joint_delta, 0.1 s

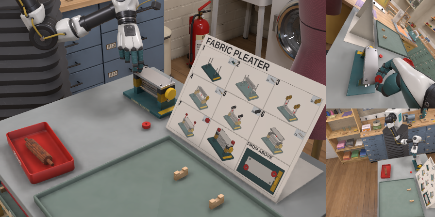R joints 15 0 99 -38 -104 70, 429 -334 110, 1 0 -100, 14 -99 0, 17, tips 14 30 124, 23 62 125, 6 62 125, -10 43 56, -22 41 51. Torso joints 457. Base. Camera 434 -1702 786, 5 85 -52, 100 -6 0

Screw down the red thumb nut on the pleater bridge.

R549493425468424632485t503518494i499491497m500493497r500499500l500500500 B500500500
